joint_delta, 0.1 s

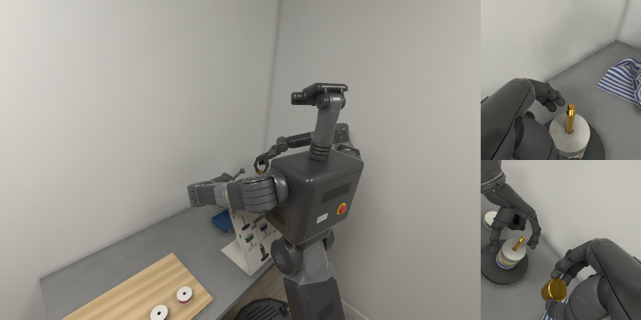R joints 103 53 -119 102 78 -35 25, 512 -210 220, 0 0 -100, 85 53 0, 23, tips 16 27 124, 24 65 126, 6 65 125, -11 43 56, -22 42 51. L joints 63 14 -90 67 54 -26 66, 554 -88 89, -11 -57 -82, -98 19 1, 73, tips 15 -3 125, 24 -91 126, 6 -91 126, -10 -40 66, -21 -39 60. Torso joints 396. Base. Camera -401 576 828, 75 -52 -41, -54 -84 6

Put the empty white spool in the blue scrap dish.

R500500500500500499501485t501515496i498491498m500493498r500500500l500500500 L492491504491483499511487t500492500i500509500m500510500r500501500l500500500
